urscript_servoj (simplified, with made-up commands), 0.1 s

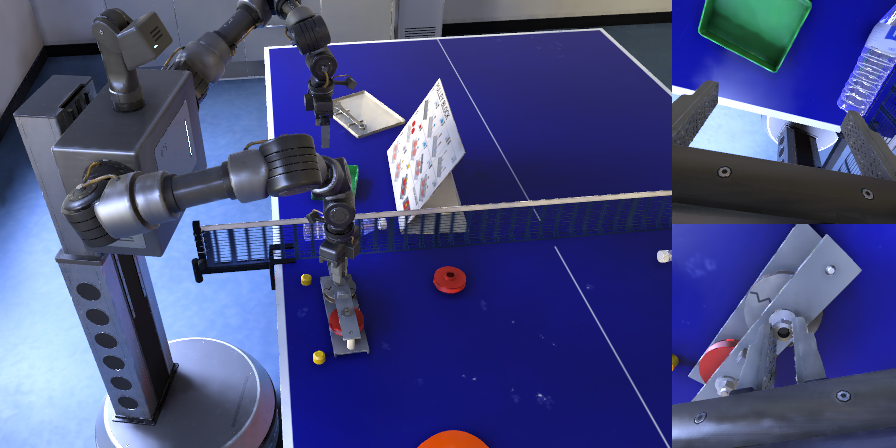R joints 108 -4 -131 95 -47 14 -149, 498 -27 87, 0 0 -100, 38 93 0, 16. L joints 132 56 -125 129 -77 18 -6, 402 378 236, -1 0 -100, 27 -96 0, 110. Torso joints 694. Camera 641 -1153 1160, -10 77 -63, 99 12 -1
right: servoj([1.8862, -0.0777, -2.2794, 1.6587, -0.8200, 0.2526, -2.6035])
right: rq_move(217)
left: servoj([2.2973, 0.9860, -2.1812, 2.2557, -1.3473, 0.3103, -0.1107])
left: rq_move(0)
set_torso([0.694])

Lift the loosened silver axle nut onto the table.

right: servoj([1.8923, -0.0747, -2.2758, 1.6627, -0.8222, 0.2571, -2.6005])
right: rq_move(234)
